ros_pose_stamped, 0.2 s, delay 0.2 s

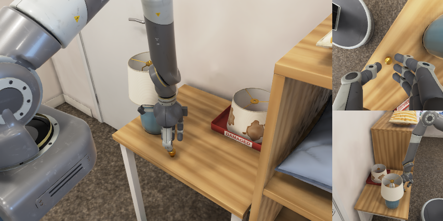R 531 -1 82, 0 0 -100, 92 39 0, 31, tips 0 -28 176, 30 26 178, 0 26 178, -30 26 178. Camera -105 -438 786, 66 46 -59, 53 -85 -7
pose: {position: {x: 0.5312, y: -0.0009, z: 0.0816}, orientation: {x: -0.552, y: -0.834, z: -0.001, w: 0.001}}
gripper: {position: 0.0310}
thumb: {thumb_x: 0.0000, thumb_y: -0.0284, thumb_z: 0.1762}
index: {index_x: 0.0303, index_y: 0.0261, index_z: 0.1782}
middle: {middle_x: 0.0000, middle_y: 0.0260, middle_z: 0.1777}
ring: {ring_x: -0.0303, ring_y: 0.0259, ring_z: 0.1776}

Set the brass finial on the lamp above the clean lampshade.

pose: {position: {x: 0.5335, y: -0.0025, z: 0.0637}, orientation: {x: -0.553, y: -0.833, z: -0.001, w: 0.000}}
gripper: {position: 0.0396}
thumb: {thumb_x: 0.0000, thumb_y: -0.0324, thumb_z: 0.1762}
index: {index_x: 0.0303, index_y: 0.0301, index_z: 0.1782}
middle: {middle_x: 0.0000, middle_y: 0.0300, middle_z: 0.1787}
ring: {ring_x: -0.0303, ring_y: 0.0299, ring_z: 0.1786}
